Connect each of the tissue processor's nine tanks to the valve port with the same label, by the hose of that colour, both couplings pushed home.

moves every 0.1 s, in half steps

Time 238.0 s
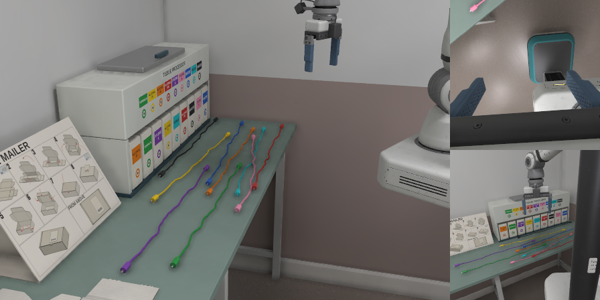C521 R566576610500600500570500572110e654487604

hold
B502500500
B508500500
B515500500
B523500500
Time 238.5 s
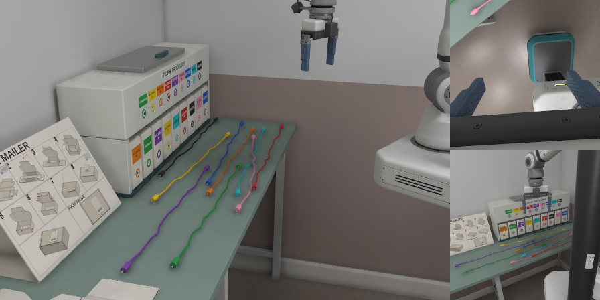C521 R563575613500600500570500572110e652487606

B530500499
B537500499
B543500499
B547500498
B551500498
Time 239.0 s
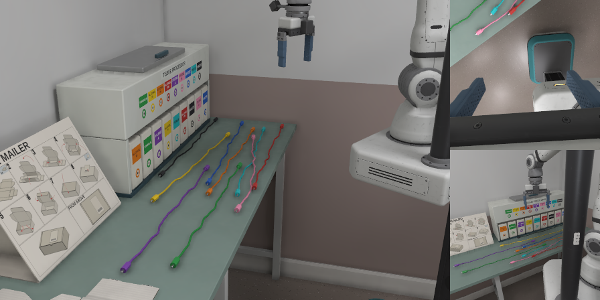C521 R550576626500600500570500572110e638487619

B553500498
B554500497
B554500497
B552499497
B549499497
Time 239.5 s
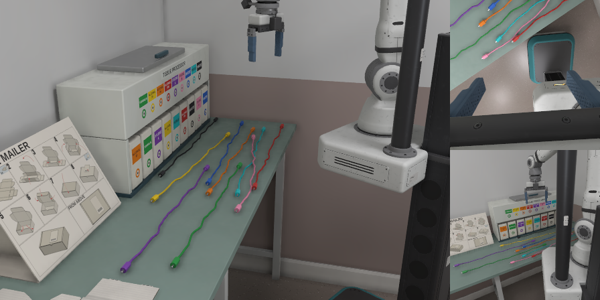C521 R528576647500600500570500572110e618487638

B545499497
B540499498
B533499499
B526499500
B519499501
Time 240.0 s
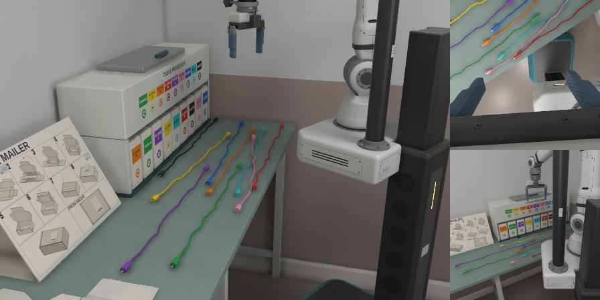C521 R515576660500600500570500571110e605487652

B511499501
hold
hold
hold
hold
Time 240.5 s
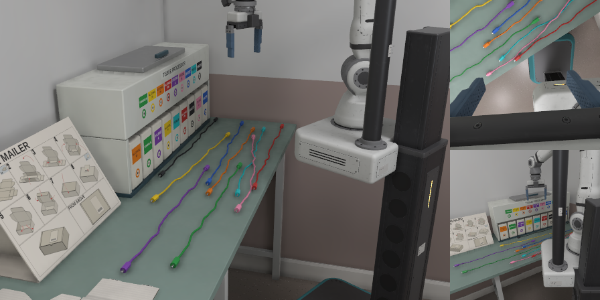C521 R514576661500600500570500571110e603487653

B500500500
R500504500
R500512500e500512500
R500522500e500526500
R500532500e502536499
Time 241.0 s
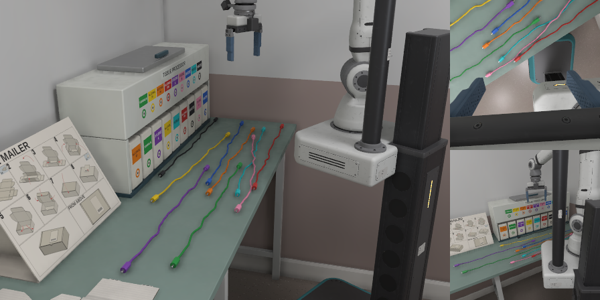C521 R514579661500600500570500571110e602490654

R500540500e500540500
R500550500e498542501
R500554500e496544501
R500548500e498544501
R500542500e500544500
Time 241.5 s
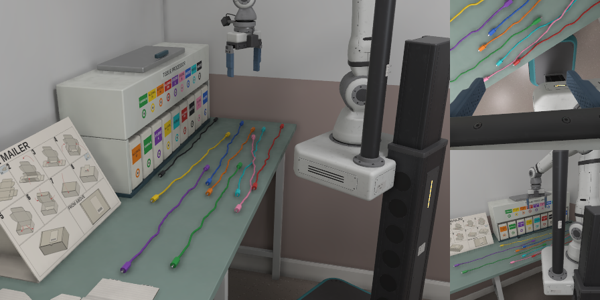C521 R514592661501600500570500571110e602500654

R500540500e502544499
R500544500e500544500
R500546500e500544500
R500542500e500544500
R500542500e500544500
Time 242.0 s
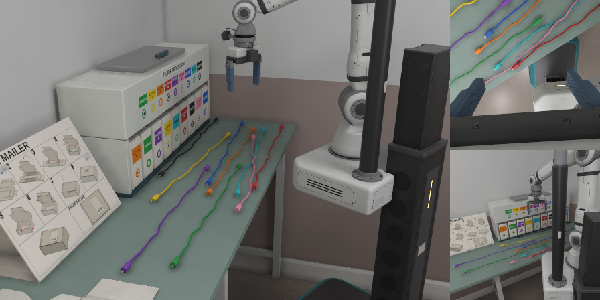C521 R514603661500600500570500571110e602512654

R500542500e500544500
R500544500e500544500
R500542500e500544500
R500542500e500544500
R500544500e500544500
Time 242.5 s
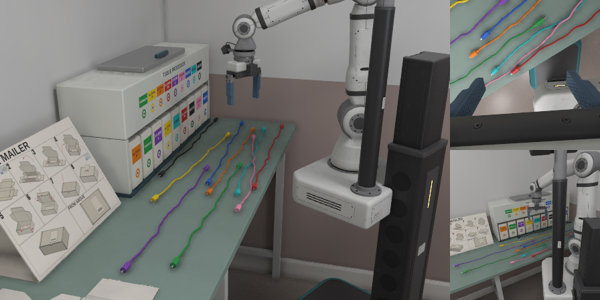C521 R514614661500600500570500571110e602523654

R500544500e500544500
R500544500e500544500
R500542500e500544500
R500542500e500544500
R500542500e500544500
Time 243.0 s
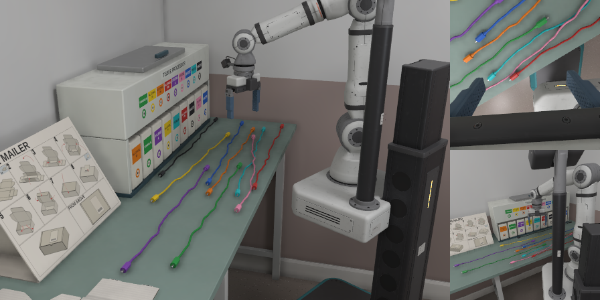C521 R514625661500600500570500571110e602534654

R500542500e500544500
R500544500e500544500
R500542500e502544499
R500536500e504544499
R500524500e504538501
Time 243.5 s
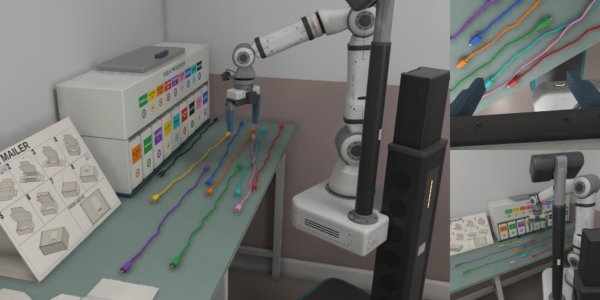C521 R514635661500600500570500571110e602546654

R500514500e502522499
hold
hold
R502498499504496505460
R504492501510490511460
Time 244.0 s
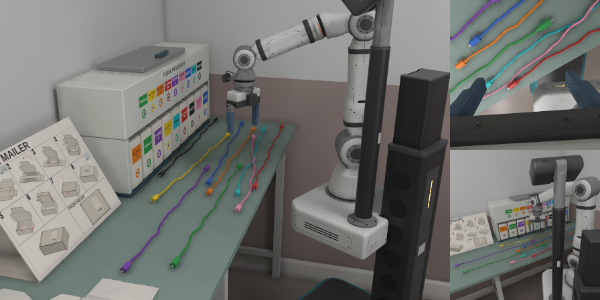C521 R514636661498600502569500572103e603549653

R506486500516484518460
R504484501520480523460
R504482501522476528460
R504480501522474533460
R506480500522474535460
